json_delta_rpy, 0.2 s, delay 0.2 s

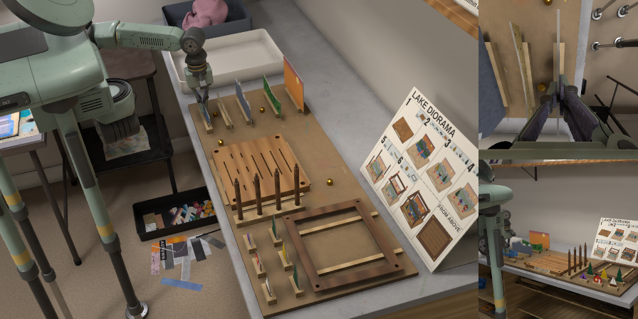R 538 171 84, 0 1 -100, -99 14 0, 2. Base. Camera 117 -1370 1126, 25 73 -63, 92 -39 -9

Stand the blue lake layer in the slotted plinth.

{"arm": {"position": {"x": 5.9, "y": -40.1, "z": 4.2}, "rotation": {"roll": -0.5, "pitch": 0.1, "yaw": 0.0}, "grip": 0.00}}
